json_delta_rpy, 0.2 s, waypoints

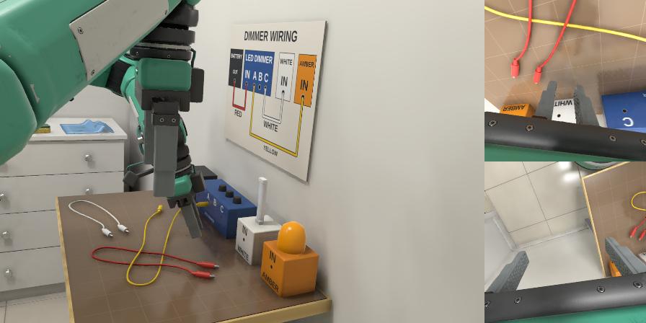R 449 -337 288, 0 0 -100, 0 100 0, 110. L 569 -5 61, 33 -10 -94, 28 96 0, 26. Base. Camera 396 -806 424, 30 92 -25, 95 -29 8

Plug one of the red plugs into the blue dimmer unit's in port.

{"right": {"position": {"x": 0.7, "y": 0.4, "z": -0.2}, "rotation": {"roll": 0.0, "pitch": -0.1, "yaw": 0.0}}, "left": {"position": {"x": -7.3, "y": -81.6, "z": -17.6}, "rotation": {"roll": -0.2, "pitch": -0.2, "yaw": -11.0}}, "base": {"forward": -0.2, "left": 0.0, "turn_left": 0.0}}
